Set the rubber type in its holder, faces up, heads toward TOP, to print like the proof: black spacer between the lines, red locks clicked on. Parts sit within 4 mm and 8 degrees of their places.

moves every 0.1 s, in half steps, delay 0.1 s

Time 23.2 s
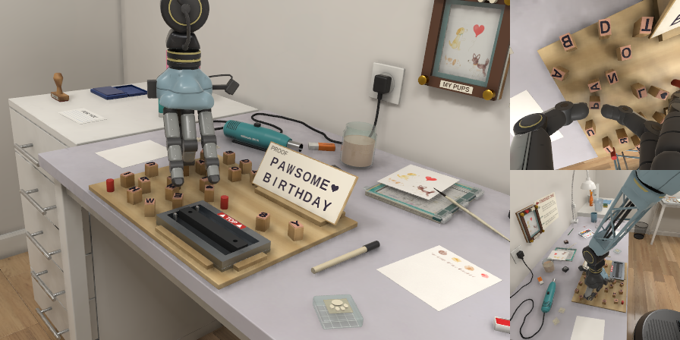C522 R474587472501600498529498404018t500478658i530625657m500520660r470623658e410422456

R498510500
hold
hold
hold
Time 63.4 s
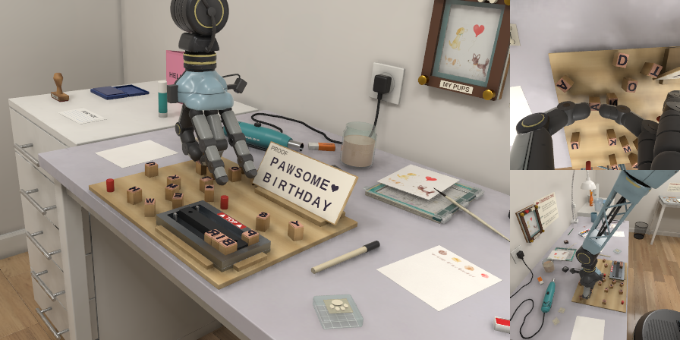C522 R481588475504600495559494419012t500481658i530620661m500516660r470620661e424421449

R500468498i500498501r500498502
R505454483500510500500i500501499r500498502
R514450460500524500500
R524464429502544502500
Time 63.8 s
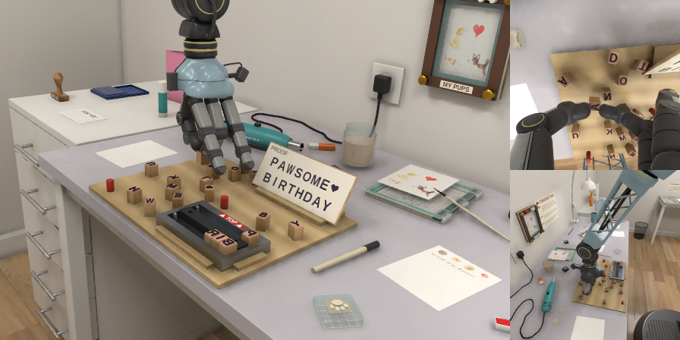C522 R483580471503600495552494415012t500481658i530613667m500516660r470617663e420416445

R534484401502564502500
R539498381502576502500
R540500377502578500500i500504497r500499501
R540500375502578498500
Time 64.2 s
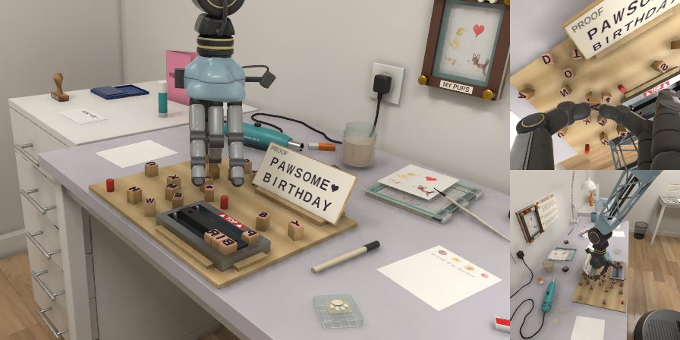C522 R490578447500600496501496400012t500481658i530613667m500516660r470617663e426413437

R540500375502578498500
R540502377502578498500
R540504379502578498500
R534506399502564498500
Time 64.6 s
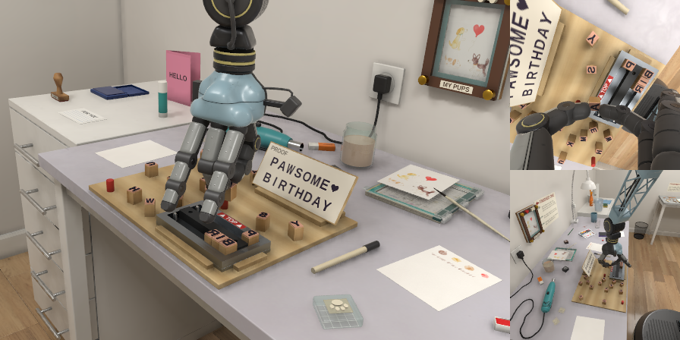C522 R499578420500600499444499417012t500481658i530615665m500516660r470616664e435412429

R525508421500548500500
R515506454498528500500
R505504483498512500500
R500502498
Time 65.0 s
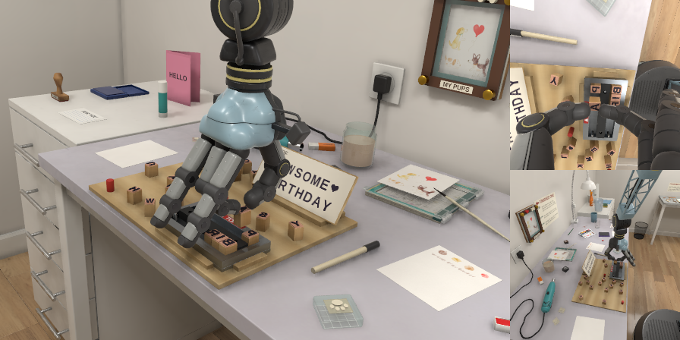C522 R502579409500600500425499433012t500481658i530615665m500516660r470616664e440414427

hold
hold
R500500500
hold
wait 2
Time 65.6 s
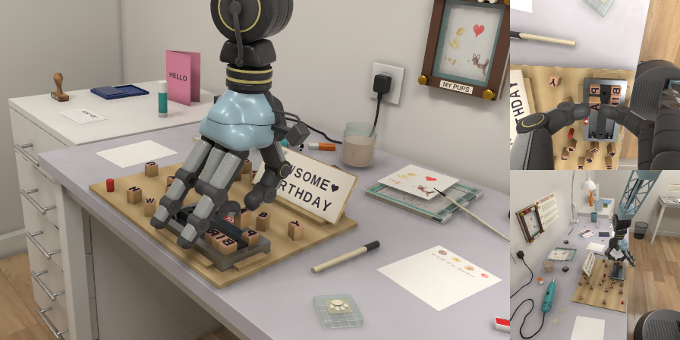C522 R502580409500600499426499433012t500481658i530615665m500516660r470616664e440414427

R500502500
R502504500500500498500
R502508500
R500510500
R500510500
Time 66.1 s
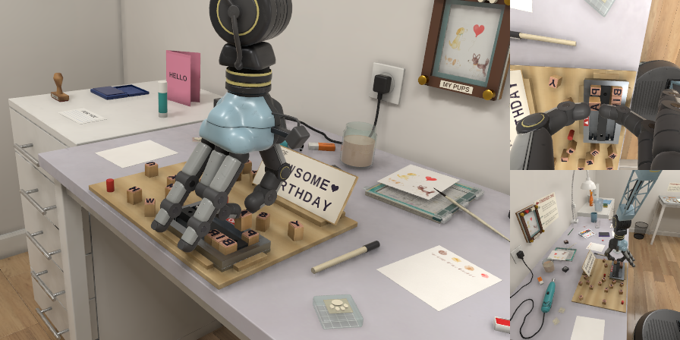C522 R502582409501600499426500433012t500481658i530615665m500516660r470616664e441415427

R500510498
R500508498
R500508500
R498506500
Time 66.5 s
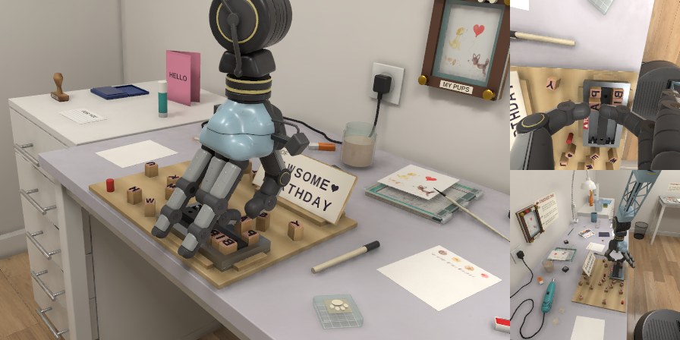C522 R503583409501600499426500433012t500481658i530615665m500516660r470616664e442416427

R496504497
R498506498
R502508498e512502488
R504510499e514504489
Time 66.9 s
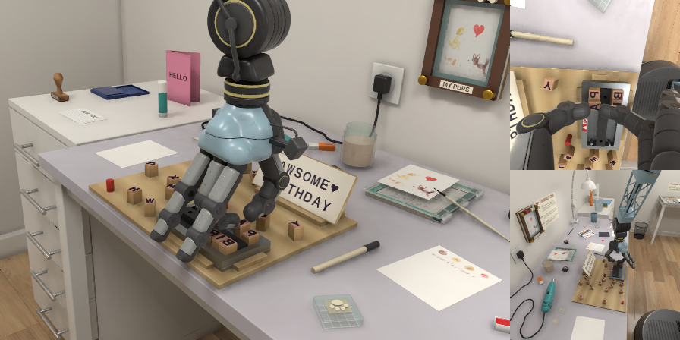C522 R502585408501600499426500433012t500481658i530615665m500516660r470616664e444417426

R505510497e511506494
R500510498e508506500
R500506500e506504499
R500502500e502502498
